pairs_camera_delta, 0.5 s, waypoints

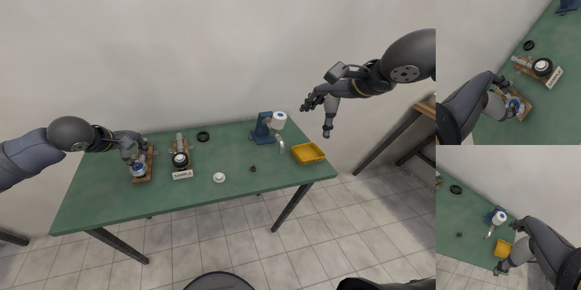R 270 -70 463, 0 70 72, -12 -71 69, 96, tips 15 -12 123, 21 106 124, 4 106 125, -13 107 122, -28 104 102. L -263 42 547, 0 70 72, -18 71 -69, 38, tips 15 -19 124, 24 -73 125, 7 -72 125, -10 -40 63, -22 -39 57. Base. Camera 1388, 0 -70 -72

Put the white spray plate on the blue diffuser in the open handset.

R: position x=+1 y=+0 z=+1 | L: position x=+124 y=+2 z=-2 rotation rx=-0.1 ry=+0.0 rz=+0.1 grip=-3 thumb thumb_x=+0 thumb_y=-3 thumb_z=+0 index index_x=+0 index_y=+1 index_z=+0 middle middle_x=+0 middle_y=+1 middle_z=+0 ring ring_x=+0 ring_y=+0 ring_z=+3 little little_x=+1 little_y=+0 little_z=+3 | base forward=+0 left=+0 turn_left=+0.0
